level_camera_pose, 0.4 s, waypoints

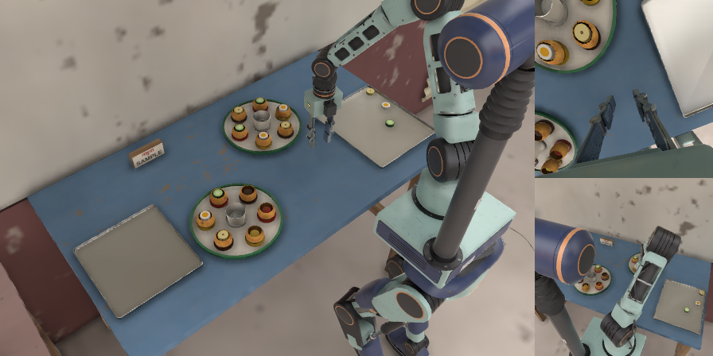R 148 1127 1169, 0 100 0, 90 0 44, 40. Base. Camera 1217, -1 75 67, 100 1 0
R537782542500600500590500544040 B500500500

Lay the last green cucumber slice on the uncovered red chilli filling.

R559782555500600500590500543040
